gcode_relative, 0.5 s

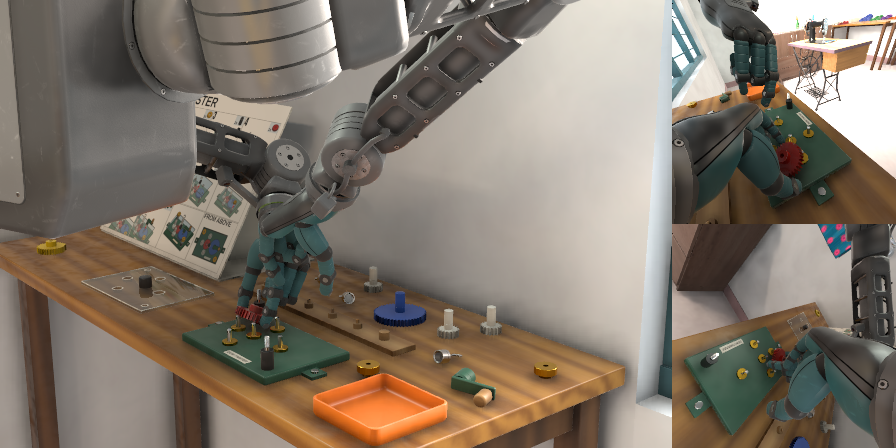R 436 15 898, 29 2 -96, -4 100 1, 36, tips 15 12 124, 15 82 125, 6 43 74, -10 40 66. L 460 110 833, -41 15 -90, 44 90 -5, 39, tips 15 -9 124, 15 -84 126, 6 -43 74, -10 -41 66. Base. Camera -546 -700 1278, 80 54 -24, 56 -83 -1

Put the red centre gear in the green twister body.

T2 G91 G1 X0.0 Y0.0 Z0.0 A0.0 B0.0 C0.0 S27.4
T2 M100 (thumb) -0.1 -8.1 0.0
T2 M100 (index) 0.0 8.5 0.0
